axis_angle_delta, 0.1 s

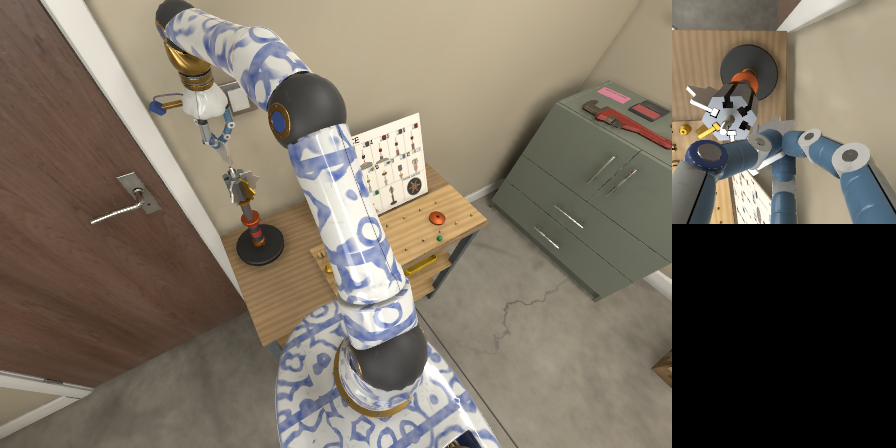R 646 92 410, 11 6 -99, 87 -49 7, 0, tips 0 -9 146, 5 3 146, -8 4 147. Base. Head -29 54. Camera 4 116 867, 51 -28 -81, -48 -88 0

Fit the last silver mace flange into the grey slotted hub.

position: -0.3 0.4 -0.2; rotation: -0.86 0.51 -0.04 0.5; gripper: 0.0; thumb: -0.1 1.0 -0.5; index: -0.6 -0.3 -0.3; middle: 1.1 -1.1 -0.8
head: 0.1 -0.1
